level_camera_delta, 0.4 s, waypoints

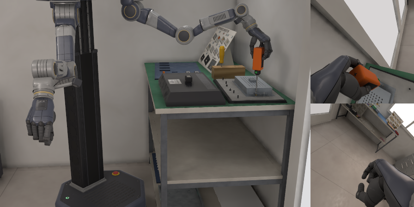R -327 447 1027, 0 100 0, 10 0 -99, 4, tips 18 33 106, 18 61 108, 7 43 74, -10 40 66, -22 39 60. L 497 314 1746, -2 100 -1, -79 -1 61, 36, tips 17 -21 124, 25 -72 125, 7 -71 125, -10 -43 56, -22 -42 51. Base. Camera 525, 0 30 95, 100 1 0

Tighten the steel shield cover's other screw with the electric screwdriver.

R499500500500500500501t500500500i500500500m500500500r500500500l500500500 L499509501500500500485t504461485i497519495m499519493r500500500l500500500 B500500500
